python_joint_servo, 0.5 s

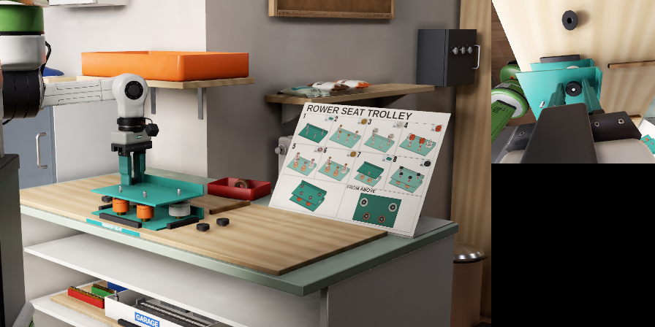R joints -25 82 87 98 -82 -94 -121, 750 -199 89, 0 0 -100, 75 -66 0, 35. Torso joints 427. Base. Camera -1092 -309 449, 98 -9 -17, -9 -100 0
arm.servo_j([-0.439, 1.427, 1.525, 1.715, -1.436, -1.637, -2.113])
arm.gripper.move(0.035)
torso.move(0.427)
base.move(0.000, 0.000, 0.000)

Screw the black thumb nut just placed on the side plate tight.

arm.servo_j([-0.438, 1.401, 1.499, 1.714, -1.413, -1.667, -2.624])
arm.gripper.move(0.015)
